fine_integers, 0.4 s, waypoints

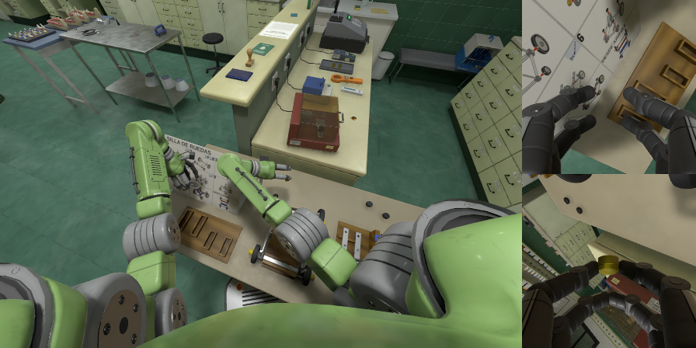R 487 -170 200, 10 -85 -52, 55 48 -68, 16, tips 18 -16 146, 18 16 145, -18 5 141, -18 -6 141. L 515 222 183, -10 -25 -96, -99 0 11, 29, tips 18 22 146, 18 -23 147, -18 -22 146, -18 23 147. Base. Head -8 56. Camera 104 -9 796, 55 -8 -83, -14 -99 0
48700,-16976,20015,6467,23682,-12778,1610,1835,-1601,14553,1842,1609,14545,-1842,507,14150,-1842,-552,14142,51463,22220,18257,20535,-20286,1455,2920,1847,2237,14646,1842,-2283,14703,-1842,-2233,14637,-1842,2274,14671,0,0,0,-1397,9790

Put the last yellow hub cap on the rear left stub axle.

46987,-10018,17553,542,24961,-14480,152,1838,277,13728,1842,-1103,13243,-1842,-1040,13334,-1842,874,13424,51453,22224,18269,20540,-20283,1452,2926,1847,2227,14646,1842,-2273,14708,-1842,-2223,14642,-1842,2294,14735,10,15,1,-1382,9790
